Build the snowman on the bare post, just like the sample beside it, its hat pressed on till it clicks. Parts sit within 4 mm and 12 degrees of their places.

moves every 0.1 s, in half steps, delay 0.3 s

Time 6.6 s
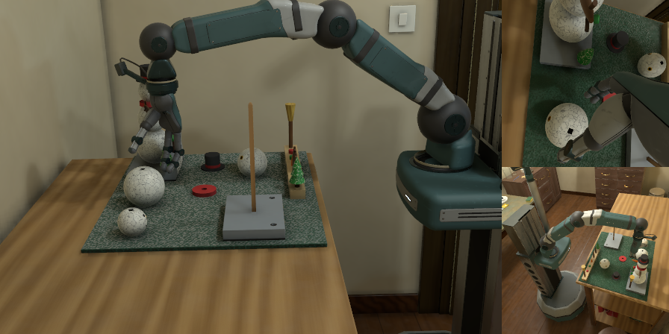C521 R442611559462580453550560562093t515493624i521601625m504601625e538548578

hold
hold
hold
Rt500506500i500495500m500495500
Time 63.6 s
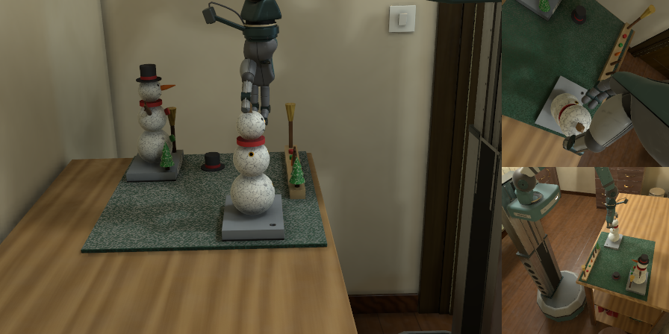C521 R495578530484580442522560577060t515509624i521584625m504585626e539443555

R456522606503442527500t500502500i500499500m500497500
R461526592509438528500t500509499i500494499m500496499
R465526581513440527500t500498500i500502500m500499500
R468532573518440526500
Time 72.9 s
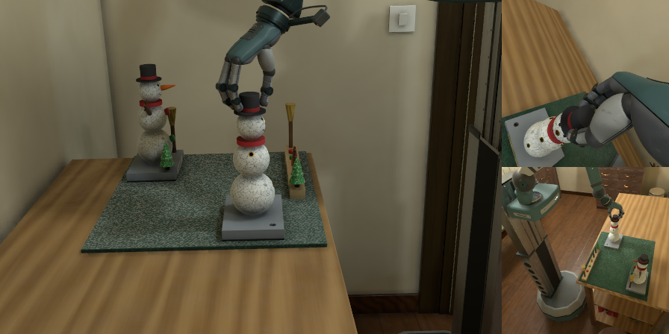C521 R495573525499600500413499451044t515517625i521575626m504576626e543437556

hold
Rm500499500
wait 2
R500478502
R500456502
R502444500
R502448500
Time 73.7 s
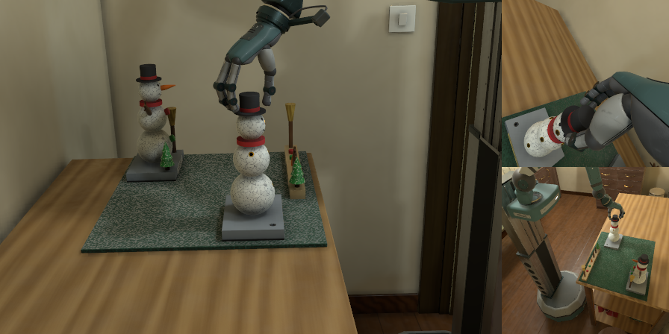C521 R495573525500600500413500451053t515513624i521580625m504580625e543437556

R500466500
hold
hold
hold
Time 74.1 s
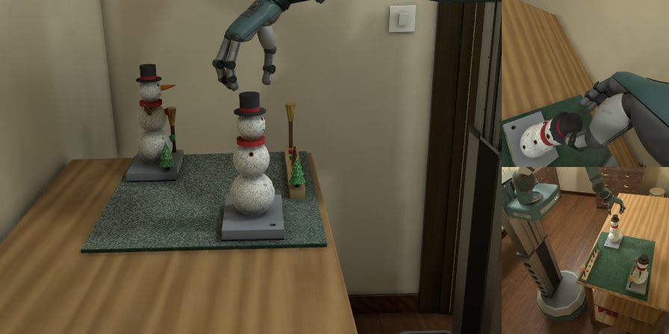C521 R495562525499600500413499451053t515513624i521580625m504580625e549430559

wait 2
Rt500498501i499504501m500495498
Rt500490501i497512501m500482489
Rt500482500i495517500m501469471
Rt500479498i495517498m502470458
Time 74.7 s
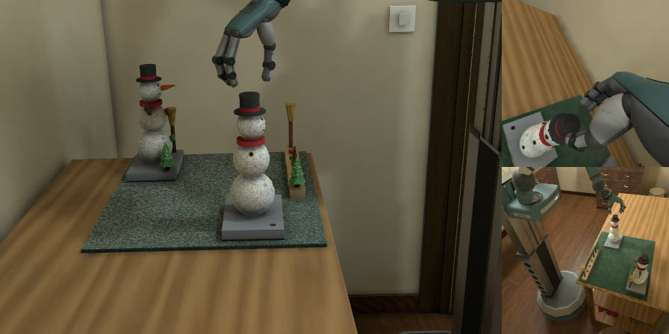C521 R495561525499600500413500451053t515513624i521580625m504580625e550428560

Rt501484497i497514497m502484464
Rt500492498m501494479
Rt500497499m500499492
Rm500499496
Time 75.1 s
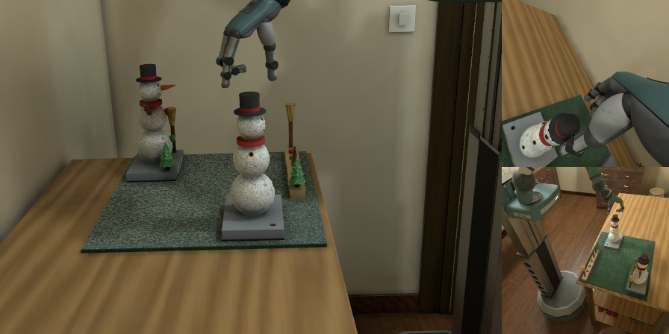C521 R495561525499600500413500451062t515496625i517597626m505549597e550428559

hold
hold
hold
hold
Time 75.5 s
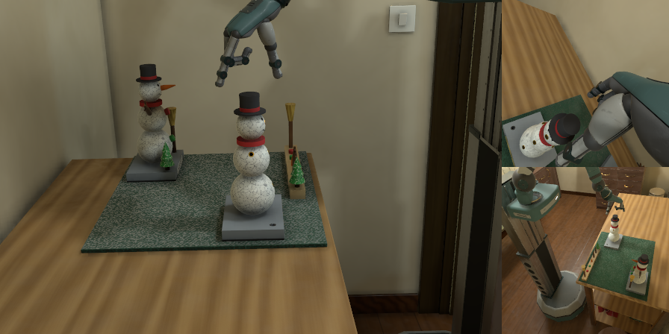C521 R495561525499600500413500451072t515488623i516605624m506544575e550428559

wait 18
R504498503502496502500t500502501i499498501
R515488519510482512500t500517502i499482502
R528476536518468524500
R541474554524460533500t500513500
R551486564526460535500t500508499i500491499
R557518567528464534500t500510500i500490500
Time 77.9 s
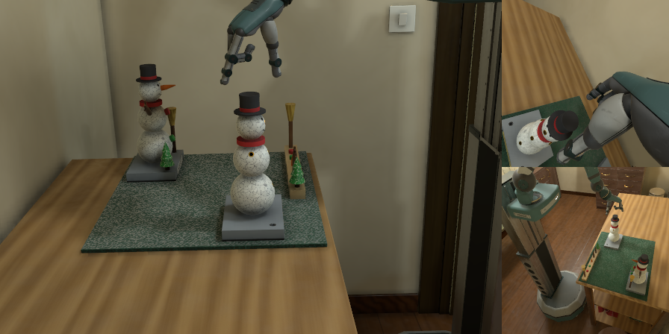C521 R496560527494600504417497444057t515497625i515595626m506543574e551427560

R559552564527468531500t500513500i500489500
R554584551524474525500t500512500i500495500
R548602539519480516500i500495500
R542612528514486511500t501501499i501494499
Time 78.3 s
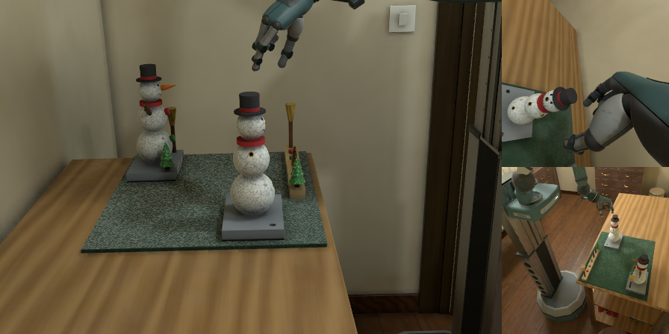C521 R506559540467593517437491423037t515511625i515581625m506543574e553424563

R536616523511490508500t501511498i502482497m500500498
R535618519509490506500t500503499i500495499m500501500
R535618519509490504500t501516497i502487497m500500498
R537616519509490504500t499496501i499508502m500500501
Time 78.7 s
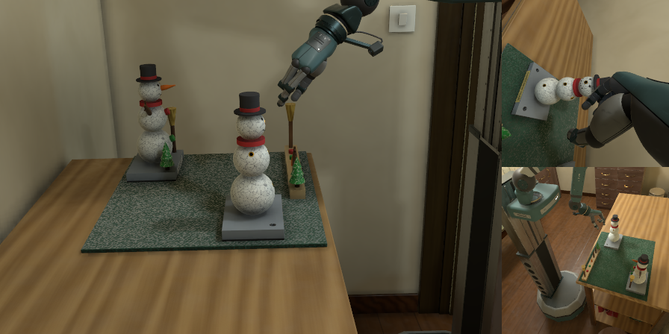C521 R515580548454586522449495414024t515520624i515573625m506543574e538444556

R535608519508492503500
R523570510506494503500t499491502
R509528504
hold
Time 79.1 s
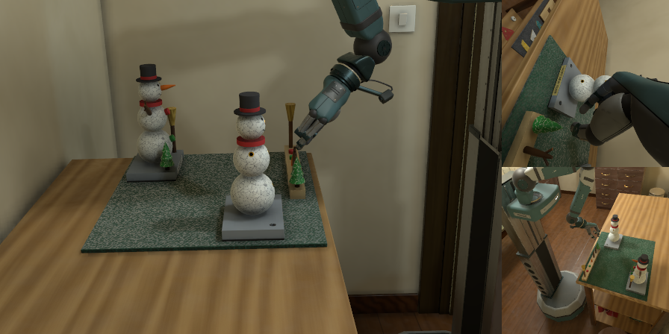C521 R522604552450583525455499411013t516527623i516566625m506543573e528474551

hold
R487524506500504500500
R475548512500508500500
R473550513500508500500
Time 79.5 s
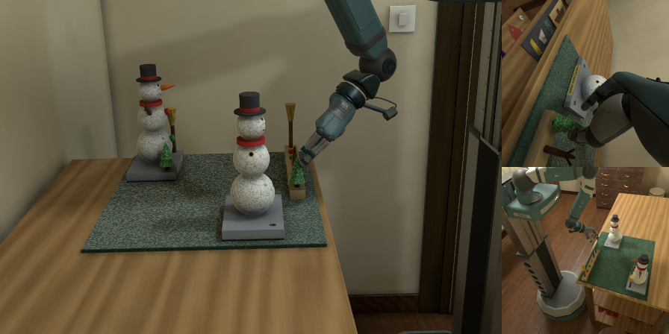C521 R524610553448582525457500410022t515521624i515572626m506544574e527485550

R480536510500506500500
R491518506
R497506504
hold
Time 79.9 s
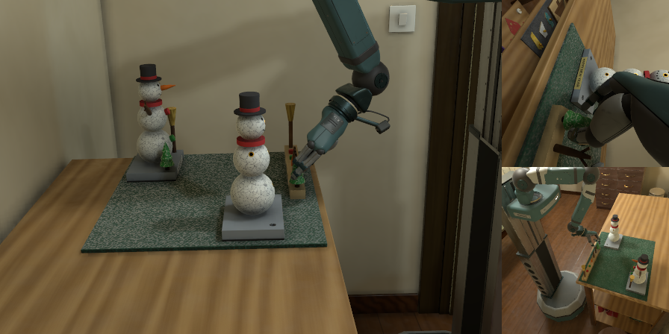C521 R519618555449582527453500412023t515521624i515572626m506544574e525491553

hold
Rt501507500i500494500
hold
Rt500506500i500493500
Rt500505500i500493500
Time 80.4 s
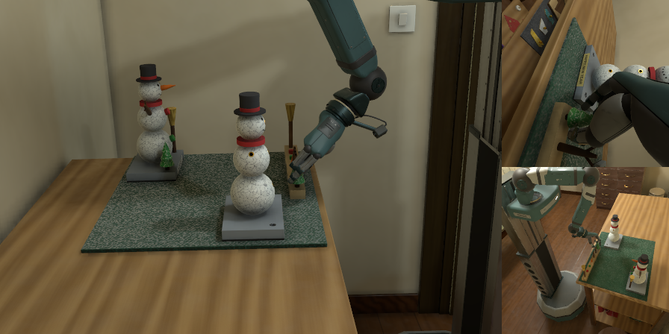C521 R519620556449582528452500412022t515521624i515572626m506544574e525493554

Rt500504500i500494500
Rt500501499i500497499
Rt500505499i501494498m500500499
Rt500508498i501491497m500500497
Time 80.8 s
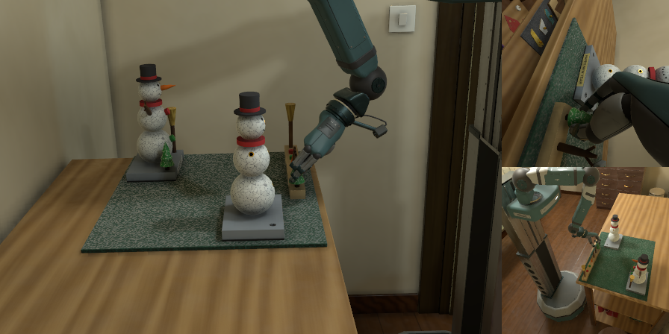C521 R519620556449582528452500412012t515528625i515565626m506544574e525493554

Ri501492498
Rt501509498i501492498m500500497
Rm500500497
Rm500500497
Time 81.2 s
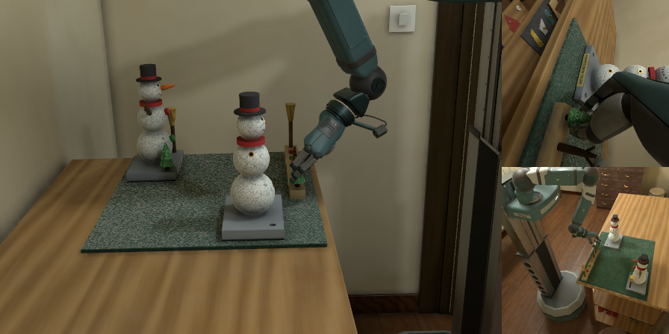C521 R519620556449582528452500412011t515528625i515563625m506544572e525493554

Rm500500497
hold
R500492500m500500497
R500484500
R500484500
R502488500m500500497
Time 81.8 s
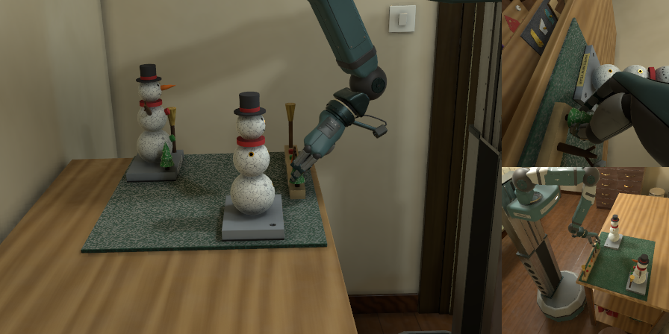C521 R519620556449582528452500412011t515528624i515563625m506544567e525493554

R500486500
R499478494
R501470464500490500500
R503464429500480500500
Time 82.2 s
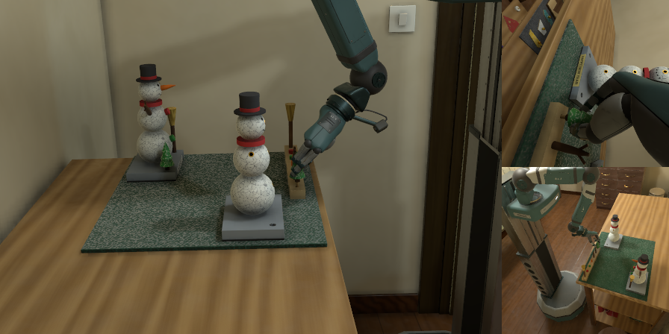C521 R519617556449582528452500412011t515528624i515563626m506544564e525490554

R499462398500472500500
R493466383500470500500
R484474375500472500500
R474482377500478500500
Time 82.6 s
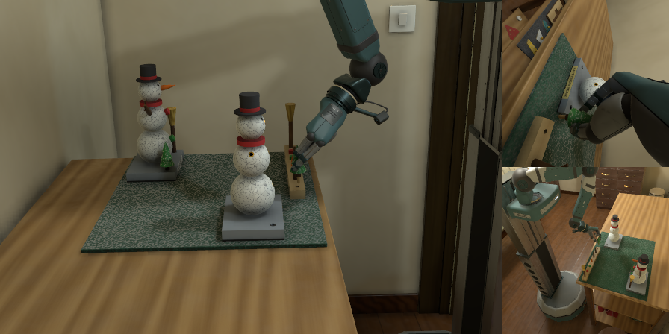C521 R519610546447582523460500408011t515528624i515563626m506544563e527483549

R452492387498486500500
R433504402498492500500
R441524432
R464538463
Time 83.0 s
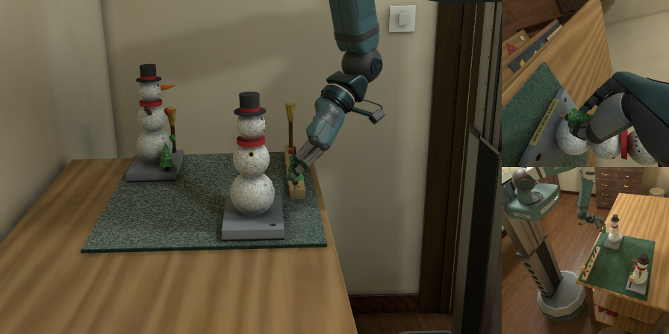C521 R514606521444582513477500403011t515528624i515563626m506544563e537474537

R486528485
R497510495500500500500
hold
R502500500
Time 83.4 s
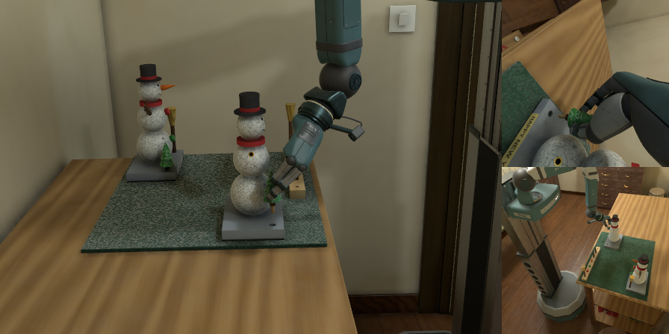C521 R504611509444582512479500402011t515528624i515563626m506544563e538476534

hold
hold
R502510500498500502500
R502518500
R500518500498502502500
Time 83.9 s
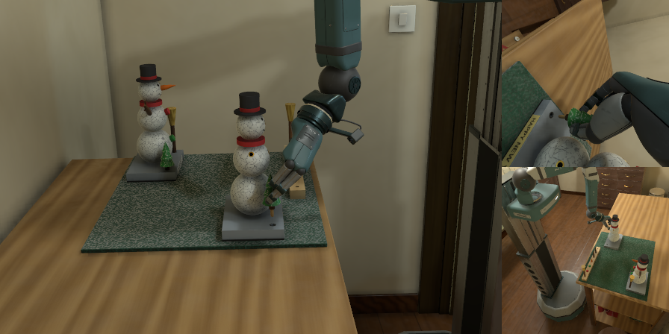C521 R504611509444582512479500402011t515528624i515563626m506544563e538478534

R500514500
R500512500
R500512500500500500500
hold
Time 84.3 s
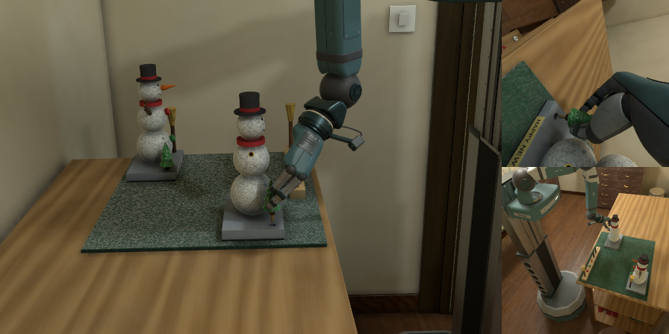C521 R504614509443582511479498402011t515528624i515563626m506544563e538481533

hold
hold
R502506500500498502500
R502512500499498504500
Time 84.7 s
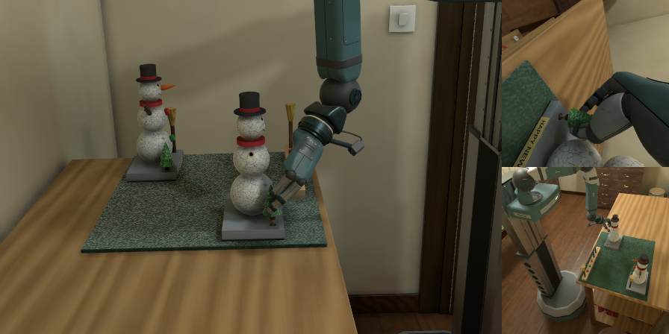C521 R504616509443582511479498402011t515528624i515563626m506544563e538483533

R502516500499498504500
R500516500499498504500
hold
hold
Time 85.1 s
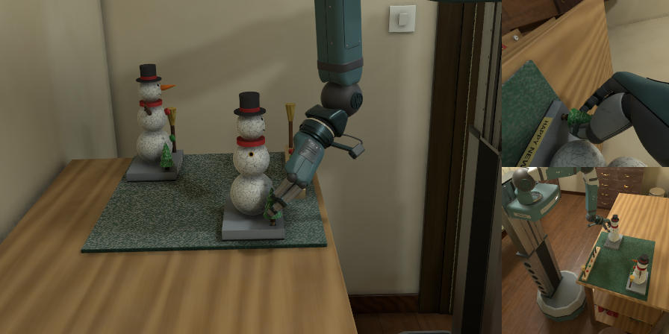C521 R504618509442581510479498402011t515528624i515563625m506544563e538485533

hold
Rt501505499i501495499m500501500
Rt500502500i500498500
Rt500499500i500501500m500499500
Rt500497500i500503500m500499500
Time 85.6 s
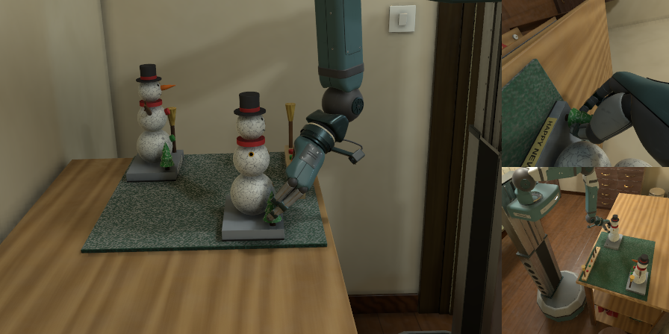C521 R504620509441580510480497402010t515528624i515563625m506544563e538488533

Rt500495500i500505500
Rt500493500i500507500m500499505
Rt500497500m500500507
Ri500503500m500501508
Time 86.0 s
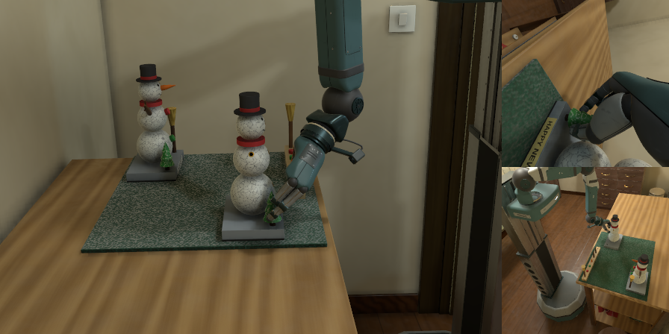C521 R504620509441580510480497402013t515527625i515565626m507544563e538488533

Rm500501506
Rm500500504
Rm500500502
Rm500500502
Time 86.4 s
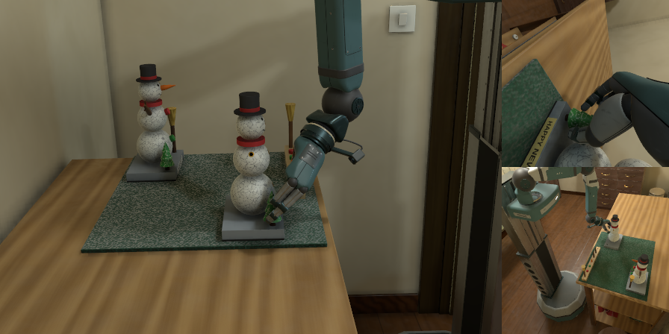C521 R504620509441580510480497402021t515522625i515572626m507543569e538488533

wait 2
R513474498500498500500t500506500i500493500
R528446503500498498500
R541434530501508482500t500506500
R551440562503524464500t500504499i500495499
